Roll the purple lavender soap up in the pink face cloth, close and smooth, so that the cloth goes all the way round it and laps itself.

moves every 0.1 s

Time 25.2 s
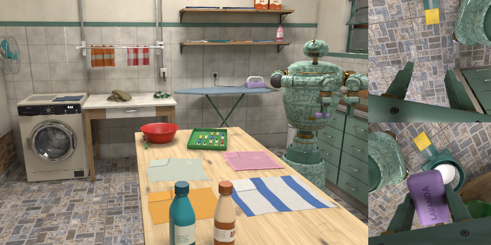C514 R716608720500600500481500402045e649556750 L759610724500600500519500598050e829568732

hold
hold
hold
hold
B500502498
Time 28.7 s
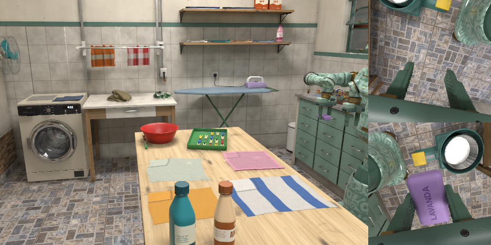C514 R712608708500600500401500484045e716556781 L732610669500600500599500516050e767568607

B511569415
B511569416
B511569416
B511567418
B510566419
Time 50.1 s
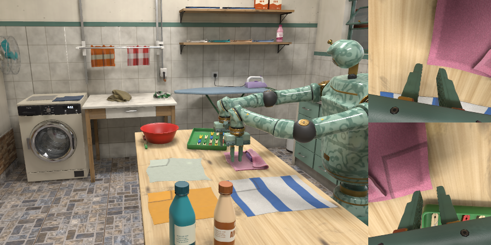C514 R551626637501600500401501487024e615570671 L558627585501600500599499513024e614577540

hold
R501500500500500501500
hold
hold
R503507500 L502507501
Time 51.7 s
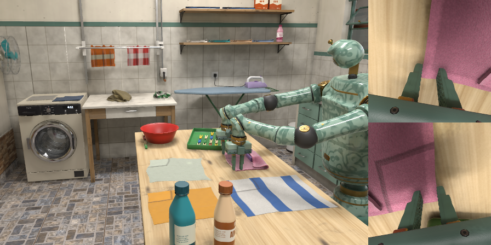C514 R554637637500600500401500487020e616576674 L560638587500600500599500513020e616584540

R502502501500500500495 L502502500500500500495
R503502501 L502502500
R503502501500500500496 L503502500500500500496
R503502501
R503502500500500499494 L503502500499500500494
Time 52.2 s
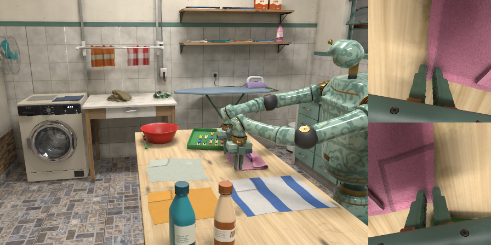C514 R555636637499600500401499487012e617576676 L561638587500600500599500513011e616584539

R504502500500500499494 L504502500499500500494
R505503501 L505502500
hold
R502502501 L502501500
R502500500 L501499500500500499490
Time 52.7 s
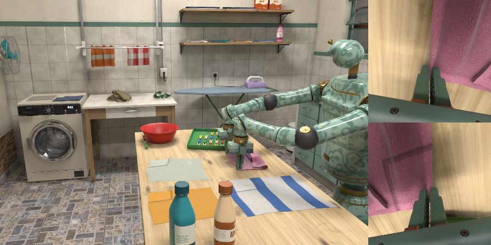C514 R556636637499600500401499487004e617576677 L562638587500600500599501513004e616584538

R502497500 L502497500
R502495501 L502494500
R502493501 L502493500
L501495500
hold
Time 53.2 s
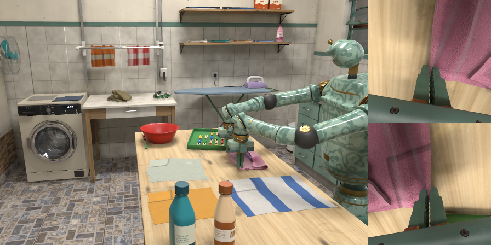C514 R557634638500600500401500487004e617575678 L563636587500600500599500513004e616583538

R500499500
hold
hold
hold
R504493500 L504493500500500501500
R508486501500500501500 L508486501
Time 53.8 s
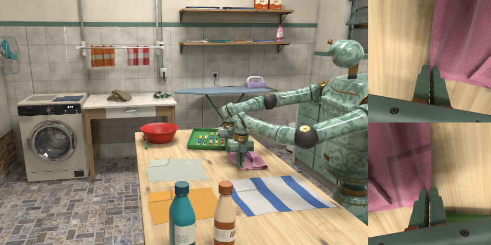C514 R557633637500600500401500487004e617575679 L563635587500600500599500512004e616583537

R513479502500500502500 L513479502500500502500
R518476503500500503500 L518475503500500503500
R524477504499500504500 L524477503499500504500
R528481504499500504500 L528481504499500504500
R531487504499500505500 L531487505499500505500
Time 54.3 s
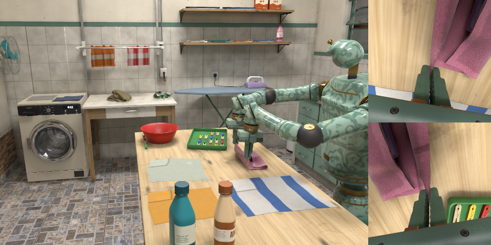C514 R567622639493600499401493487004e620570693 L573624589493600499599507512004e616579528

R532493504499500505500 L532494505499500505500
R532502504499500506500 L531502504499500507500
R530510504499500508500 L529510504499499508500
R524515503499500508500 L524515504499500508500e506514495
R518517503499500507500 L518517503499500507500
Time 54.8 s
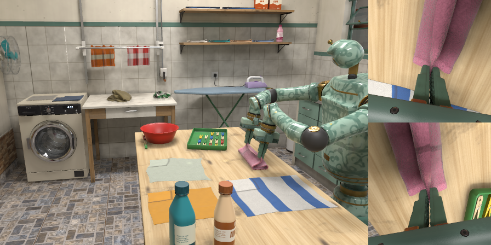C514 R582624641480598498403480488004e628572706 L588626590480598498597520512003e618581522

R513515502499500504500 L513515502499500504500
R510511501 L509511501499500502500
R506505500 L505505501
R503502500
L501500500
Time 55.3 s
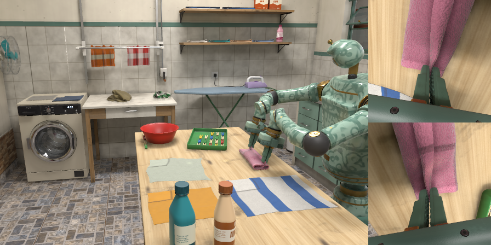C514 R587629641476597497404476488004e630576709 L592631591476597497596524512003e619585522

hold
R500499500500500500540 L501500500500500500540
R500499500500500501540 L501499500500500500540
R500499500500500501535 L501499500500500500540
L500499500500500500517
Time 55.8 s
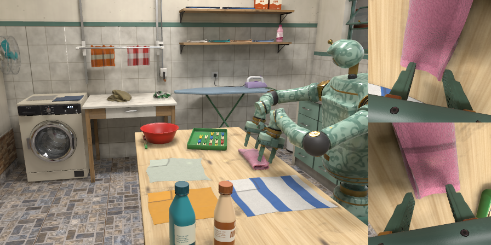C514 R586629641476597497404475488050e630576709 L593631591476597497596524512043e619585522

hold
hold
R501498500500500499500 L501499500
R502492500500500498500 L502492500500500499500
R503483501501500496516 L503483499501500497516
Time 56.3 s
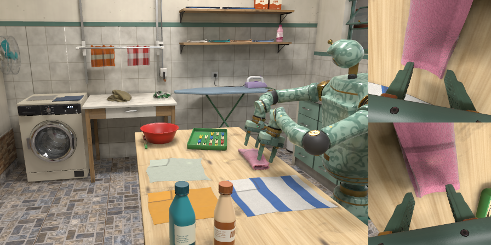C514 R587627641478597497403477488052e630575709 L593629591478597497597523512063e619584522

R506471504501500493500 L507471497501500493500
R508462508501500491532 L512461494501500490532
R512456513502500489500 L517455491502500488500
R514456515502500488515 L519457489502500488515e499466488
R511465513501500490500 L516466490501499490500e500474490
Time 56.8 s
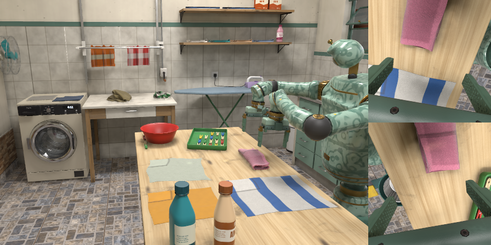C514 R592607647495600499401495487110e629560711 L600608587495600499599505513110e616568517

R508477509501500493500 L512476493501500493500
R504489505501500496500 L506488497
hold
hold
hold
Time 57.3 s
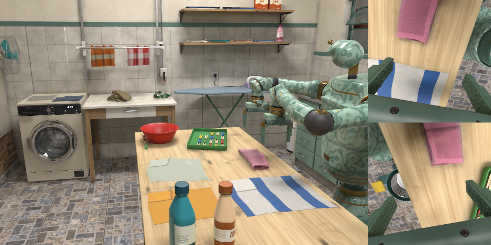C514 R594603648500600500401500487110e630555711 L602604586500600500599500512110e616563516

hold
hold
hold
hold
hold
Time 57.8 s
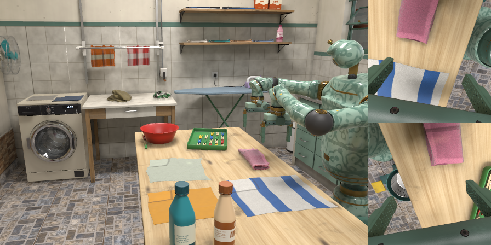C514 R594603648500600500401500487110e630555711 L602604586500600500599500512110e616563516

done
